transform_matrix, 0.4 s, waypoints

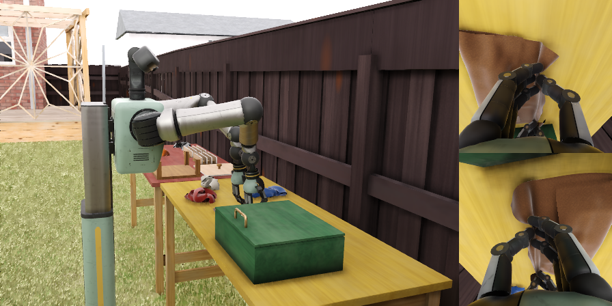R 542 -79 63, 15 0 -99, -99 0 -15, 0, tips 0 -10 145, 23 -3 145, 0 7 147, -23 -3 145. L 538 80 60, 13 0 -99, 99 0 13, 0, tips 0 10 145, 23 3 145, 0 -7 149, -23 2 145. Base. Camera -126 -1734 634, 31 94 -18, 95 -31 1
right matrix: -0.002 -0.989 0.149 0.542 -1.000 0.002 0.000 -0.079 0.000 -0.149 -0.989 0.063; gripper: 0.000; thumb: 0.000 -0.010 0.145; index: 0.023 -0.003 0.145; middle: 0.000 0.007 0.147; ring: -0.023 -0.003 0.145
left matrix: -0.004 0.991 0.131 0.538 1.000 0.003 0.003 0.080 0.002 0.131 -0.991 0.060; gripper: 0.000; thumb: 0.000 0.010 0.145; index: 0.023 0.003 0.145; middle: 0.000 -0.007 0.149; ring: -0.023 0.002 0.145
base: 0.000 0.000 0.000

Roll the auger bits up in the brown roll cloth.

right matrix: -0.001 -0.977 0.214 0.523 -1.000 0.000 -0.005 -0.079 0.005 -0.214 -0.977 0.072; thumb: 0.000 -0.002 0.142; index: 0.023 -0.004 0.145; middle: 0.000 0.000 0.145; ring: -0.023 -0.004 0.144
left matrix: -0.003 0.980 0.198 0.520 1.000 0.003 0.004 0.080 0.003 0.198 -0.980 0.069; thumb: 0.000 0.002 0.142; middle: 0.000 0.002 0.145; ring: -0.023 0.003 0.145
